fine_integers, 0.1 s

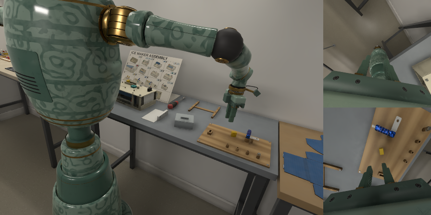R 370 -576 954, -1 0 -100, -83 -56 1, 28. L 254 387 1023, 0 0 -100, 61 -79 0, 38. Base. Camera -461 -666 1332, 80 43 -42, 50 -86 7
36958,-57598,95404,27647,-14761,-136,2782,25401,38704,102328,29731,10071,-5,3814,0,0,0

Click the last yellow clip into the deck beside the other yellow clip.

36553,-60299,93265,27400,-15250,-8,2782,25410,38719,102315,29734,10073,-10,3814,1,3,2
